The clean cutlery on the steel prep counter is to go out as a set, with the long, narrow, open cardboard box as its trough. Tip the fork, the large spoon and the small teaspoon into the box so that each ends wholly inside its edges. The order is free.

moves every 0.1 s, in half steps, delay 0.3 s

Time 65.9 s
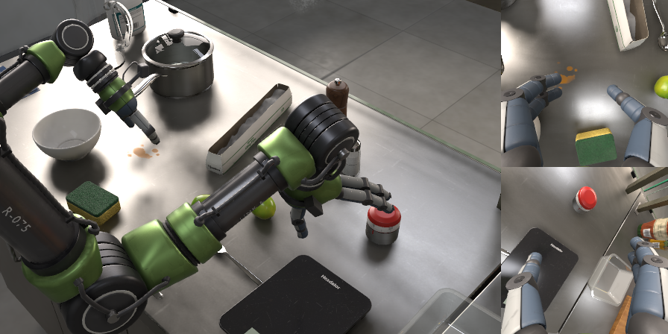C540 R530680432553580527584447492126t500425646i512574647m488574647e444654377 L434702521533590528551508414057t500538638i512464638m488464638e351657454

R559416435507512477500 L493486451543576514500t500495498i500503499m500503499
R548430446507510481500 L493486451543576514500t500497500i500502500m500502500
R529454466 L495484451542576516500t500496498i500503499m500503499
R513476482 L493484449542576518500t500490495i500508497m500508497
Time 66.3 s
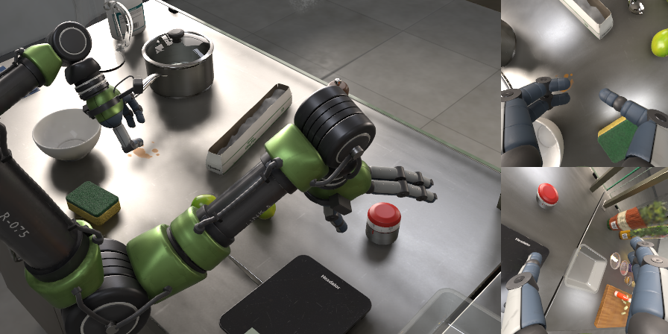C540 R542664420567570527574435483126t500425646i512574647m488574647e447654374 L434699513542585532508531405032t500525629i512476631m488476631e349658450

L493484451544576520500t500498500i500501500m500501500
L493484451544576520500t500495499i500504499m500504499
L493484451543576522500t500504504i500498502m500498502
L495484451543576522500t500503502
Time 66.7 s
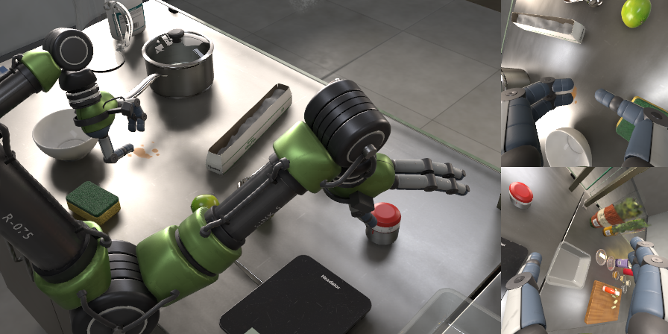C540 R547656414572565526570431479126t500425646i512574647m488574647e449653374 L433697505548581532465552422021t500519626i512481629m488481629e346658446

L493484449543576524500
L493484449541576524500
L493482449541574526500i500499500m500499500
L493484451541574526500
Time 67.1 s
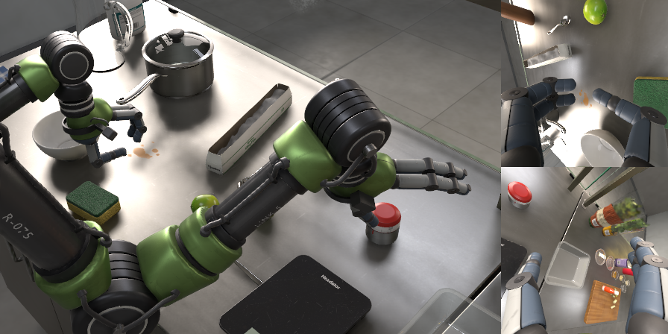C540 R547656414572564526569431479126t500425646i512574647m488574647e449653374 L432694497552580531431561460024t500521629i512480630m488480630e342658444

L495484451541576526500
L495484451539576525500
L495484451537578525500
L495484451537578525500
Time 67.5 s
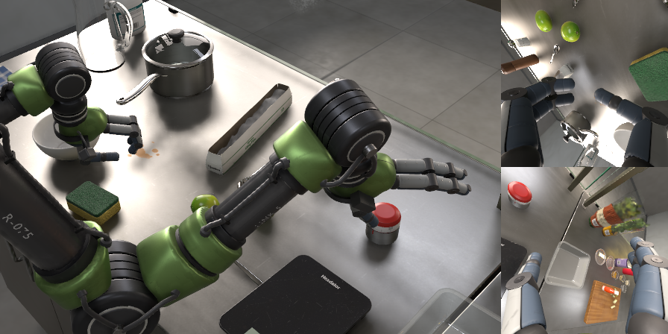C540 R547656414572564526569431479126t500425646i512574647m488574647e449653374 L432691487553581526415552513026t500522629i512479630m488479630e337658442

L493484451537578525500
L492484453535578525500
L492484453535578525500
L494484453533580525500
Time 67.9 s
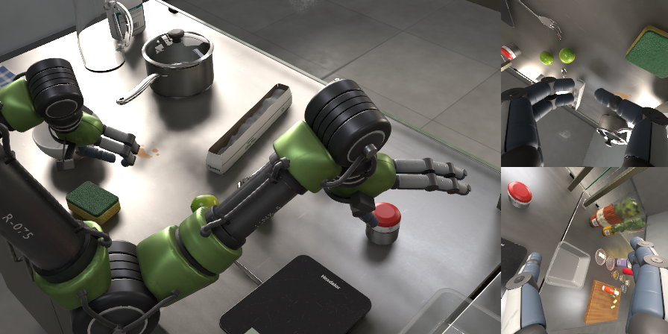C540 R547656414572565526569431479126t500425646i512574647m488574647e449653374 L431689480552583521423535554026t500522629i512479630m488479630e333658442

L495484451533580525500
L495484451531580524500
L495484451529580524500
L494484453529582524500
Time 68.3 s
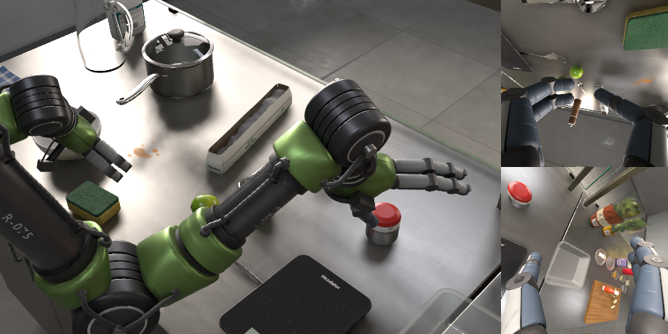C540 R547656414572564526569431479126t500425646i512574647m488574647e449653374 L430687472548587515452511587026t500522629i512479630m488479630e328657444

L494484453527582524500
L494484453527582524500
L494484453525582524500
L494484453523582523500
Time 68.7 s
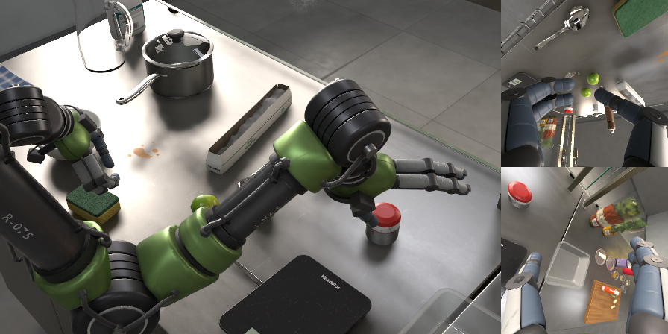C540 R547656414572564526569431479126t500425646i512574647m488574647e449653374 L430684464540591510497491600026t500522629i512479630m488479630e324656446

L496484453521582525500
L496484455519578527500
L496488469513556520500
L498492484
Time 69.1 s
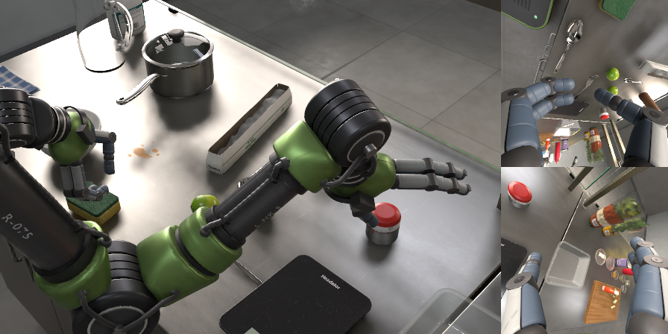C540 R547656414572564526569431479126t500425646i512574647m488574647e449653374 L429682456531595506544480588026t500522629i512479630m488479630e321656447

L497498494504512503500
L498498498500504500500
hold
hold
